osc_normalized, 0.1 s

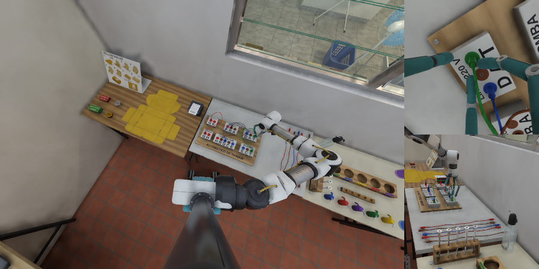R 493 -430 102, 0 0 -100, -20 98 0, 31, tips 0 -35 200, 14 7 200, -13 7 200. Base. Camera 32 -7 1206, 36 3 -93, 8 -100 -1

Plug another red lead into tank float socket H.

[0.000, 0.000, 0.140, 0.000, 0.000, 0.000, 0.61, 0.000, -0.007, 0.000, 0.000, 0.000, 0.000, 0.000, 0.000, 0.000, 0.000, 0.000, 0.000]
